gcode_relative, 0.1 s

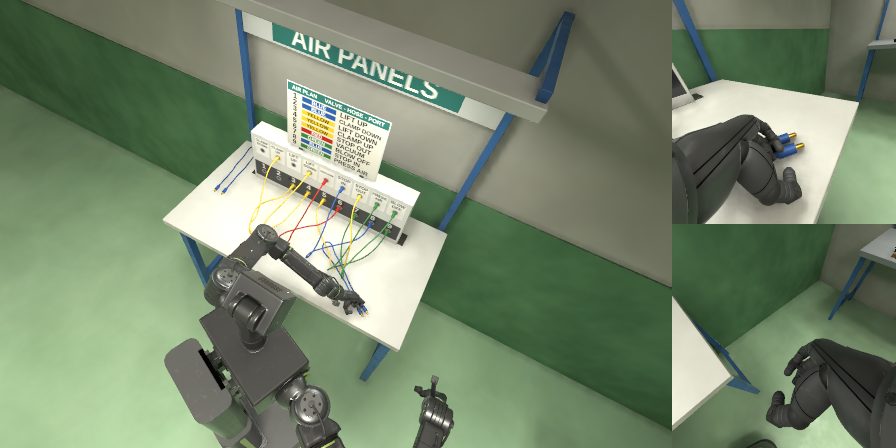R 393 -375 1051, 9 62 -78, 65 -63 -42, 14, tips 14 21 91, 14 58 91, 6 37 63, -8 34 56, -17 33 50. L 483 -11 811, -9 -56 -83, -98 21 -4, 13, tips 14 -21 91, 15 -56 90, 6 -37 62, -8 -34 55, -18 -33 50. Base. Camera -50 -299 2212, 43 39 -81, 76 -64 10

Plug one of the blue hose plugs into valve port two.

T1 G91 G1 X0.0 Y0.0 Z0.0 A0.0 B0.0 C0.0 S14.2
T2 G91 G1 X0.5 Y0.1 Z-1.2 A0.1 B0.9 C-0.4 S13.6
